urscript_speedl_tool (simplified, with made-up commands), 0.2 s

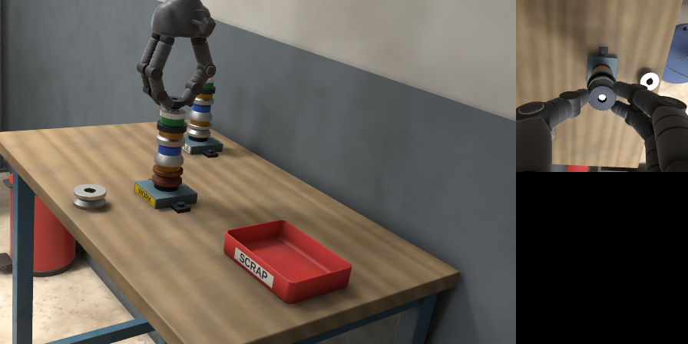R -112 292 1130, 0 100 0, -80 0 -60, 29, tips 0 -28 176, 15 23 177, -15 24 177. Camera 497, 5 35 94, 99 -14 0

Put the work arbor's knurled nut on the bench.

speedl(in_tool([-0.002, 0.001, -0.002, 0.01, 0.03, -2.21]), a=5)
rq_move(230)
set_thumb([0.000, 0.000, 0.000])
set_index([0.000, 0.000, 0.000])
set_middle([0.000, 0.000, 0.000])
